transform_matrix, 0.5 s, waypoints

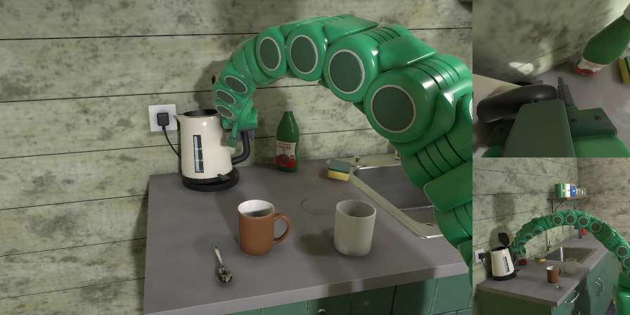R 906 -102 139, 53 -49 -70, -60 -79 10, 28. Camera 0 446 466, 81 -46 -35, -50 -87 -2
matrix: 0.598 -0.604 0.527 0.906 -0.369 -0.791 -0.488 -0.102 0.712 0.097 -0.696 0.139; gripper: 0.028

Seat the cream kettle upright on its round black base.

matrix: 0.598 -0.604 0.526 0.902 -0.337 -0.786 -0.519 -0.100 0.727 0.133 -0.674 0.143; gripper: 0.000
